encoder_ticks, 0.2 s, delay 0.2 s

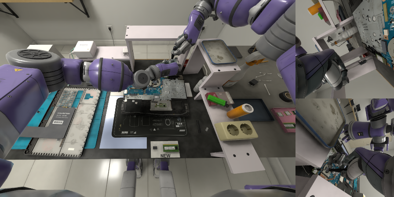R joints 117 26 -90 44 134 -107 -160, 561 -125 202, 9 56 -82, -99 13 -1, 5, tips 15 39 123, 24 57 124, 6 61 125, -10 43 56. L joints 101 23 -108 98 -51 -32 42, 566 -125 139, 95 -29 -15, 29 96 -5, 0, tips 17 -35 106, 19 -55 109, 7 -45 63, -10 -43 56. Torso joints 381. Base. Head 0 63. Camera 164 0 500, 46 0 -89, 0 -100 0
3380,2340,1022,2554,3570,828,228,5,15,39,123,24,57,124,6,61,125,-10,43,56,3192,2309,816,3163,1473,1683,2522,0,17,-35,106,19,-55,109,7,-45,63,-10,-43,56,381,0,0,2048,2047,2764

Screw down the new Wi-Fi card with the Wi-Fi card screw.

3370,2570,1021,2939,3584,1228,593,0,17,56,117,22,50,122,5,49,120,-10,43,56,3200,2311,817,3169,1484,1683,2516,10,17,-30,106,18,-64,107,7,-45,69,-10,-42,61,381,0,0,2048,2047,2763
